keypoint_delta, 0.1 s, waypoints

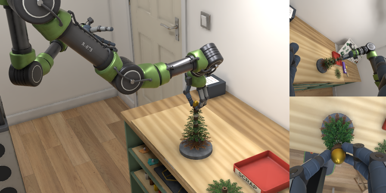R 156 774 1343, 1 100 0, 69 -1 -72, 17, tips 0 -18 145, 12 15 146, -12 16 147. L -186 577 1624, 96 22 -15, 8 -77 -63, 126, tips 0 75 145, 12 -74 147, -12 -74 147. Base. Camera 1005, -3 48 88, 100 6 0

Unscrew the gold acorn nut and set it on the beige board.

R501499500501500481493500520t500508497i500494498m500494499 L501500500499501501499500501 B500500500
